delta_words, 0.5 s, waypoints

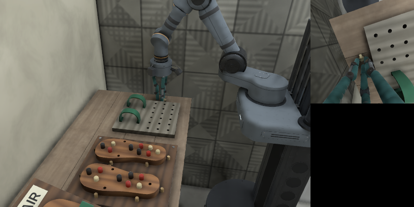R 26 644 1068, 1 100 0, 26 0 -96, 19. Camera 648, 0 54 84, 100 0 0

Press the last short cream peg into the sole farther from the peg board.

R left 7 up 46 near 23 tipaway 2 cw 7 close 2
